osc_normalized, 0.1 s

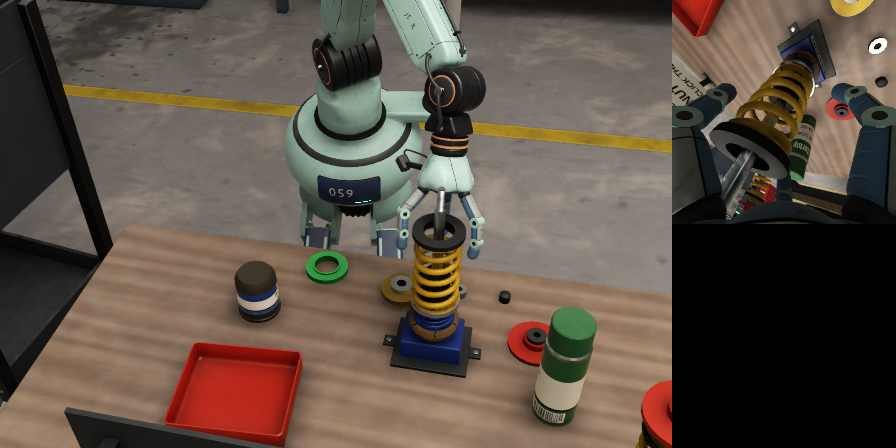R 460 189 245, 39 -7 -92, -33 92 -20, 116, tips 0 -66 147, 57 33 147, -57 33 147. Base. Camera 1410 129 1097, -75 -9 -65, -8 100 -4

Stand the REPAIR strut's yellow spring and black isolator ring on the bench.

[0.007, 0.002, -0.004, 0.000, 0.000, 0.000, -0.63, 0.000, 0.000, 0.000, 0.000, 0.000, 0.000, 0.000, 0.000, 0.000, 0.000, 0.000, 0.000]
